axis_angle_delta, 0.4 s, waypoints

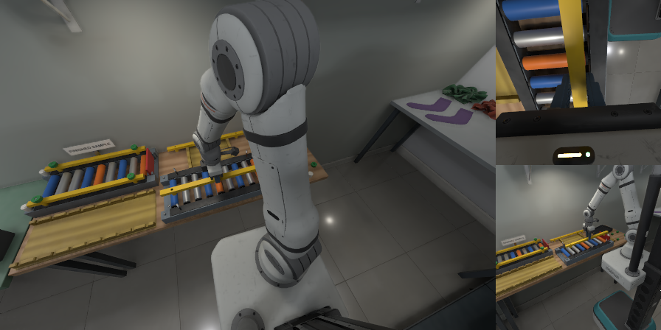R 407 146 147, 1 0 -100, -100 -4 -1, 21. Base. Camera -5 129 740, 59 -17 -79, -28 -96 0

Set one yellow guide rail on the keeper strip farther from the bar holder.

position: -4.3 -0.3 -0.9; rotation: -0.27 0.96 0.07 0.3; gripper: 1.1
base: 0.0 0.0 0.0
